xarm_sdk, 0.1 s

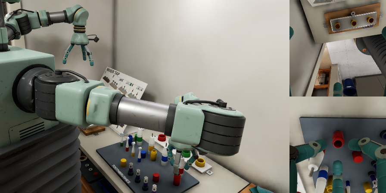R 378 -423 88, 1 0 -100, -63 77 0, 40, tips 0 -28 146, 24 14 146, -24 14 146. L 576 270 338, 0 0 -100, 0 -100 0, 142, tips 0 82 147, 71 -41 147, -71 -41 147. Base. Camera -285 -644 593, 81 47 -34, 52 -85 7
right.set_servo_cartesian([378.4, -422.7, 88.1, -179.9, 0.3, -140.7])
right.set_gripper_position(241)
right.move_thumb(0.0, -28.4, 146.3)
right.move_index(24.4, 14.0, 146.1)
right.move_middle(-24.2, 13.6, 146.1)
left.set_servo_cartesian([576.0, 270.0, 337.8, -180.0, 0.1, 0.0])
left.set_gripper_position(850)
left.move_thumb(0.0, 82.0, 146.6)
left.move_index(71.1, -41.0, 146.5)
left.move_middle(-71.1, -41.0, 146.5)
base.move(0.0, 0.0, 0.0)

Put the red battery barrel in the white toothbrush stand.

right.set_servo_cartesian([377.0, -422.5, 81.8, -179.9, 0.4, -140.1])
right.set_gripper_position(242)
right.move_thumb(0.0, -28.6, 146.3)
right.move_index(24.4, 14.2, 146.0)
right.move_middle(-24.2, 13.2, 146.1)
left.set_servo_cartesian([576.4, 270.2, 337.6, -180.1, 0.1, 0.0])
base.move(0.2, 0.1, 0.0)
